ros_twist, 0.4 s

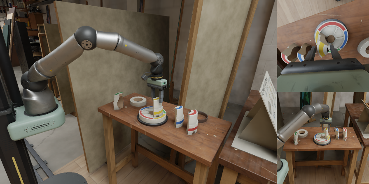R 595 -326 140, 1 -8 -100, -7 99 -8, 50. Base. Camera 27 -936 502, 54 76 -36, 81 -58 0

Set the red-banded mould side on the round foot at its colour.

twist: {linear: {x: 0.066, y: -0.168, z: 0.069}, angular: {x: 0.00, y: -0.46, z: -0.12}}
gripper: {position: 0.054}
cmd_vel: {linear: {x: 0.000, y: 0.000}, angular: {z: 0.000}}
